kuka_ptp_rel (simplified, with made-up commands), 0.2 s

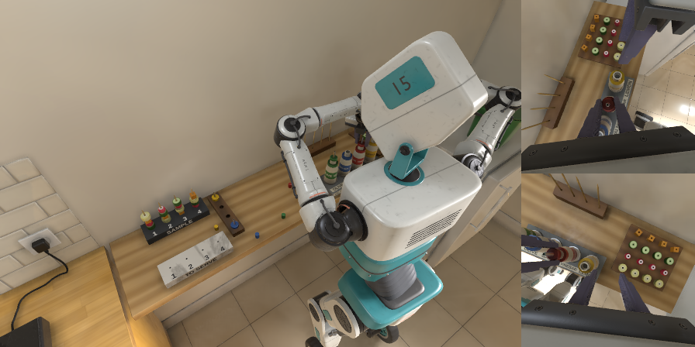R joints 134 66 -115 111 -72 91 -160, 421 -319 143, 13 5 -99, 37 -93 1, 52. L joints 112 -4 -90 87 -81 72 -145, 402 -182 135, 20 -32 -93, -85 -53 0, 28. Torso joints 360. Base. Camera -282 566 921, 65 -28 -71, -43 -90 -4

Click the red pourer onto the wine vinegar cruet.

R: PTP_REL {A1 -0.06, A2 0.00, A3 -0.01, A4 0.12, A5 -0.07, A6 -0.08, A7 0.10}
R: GRIP(34.5)
L: PTP_REL {A1 -0.12, A2 0.18, A3 -0.04, A4 0.21, A5 -0.18, A6 -0.18, A7 -0.42}
L: GRIP(45.2)
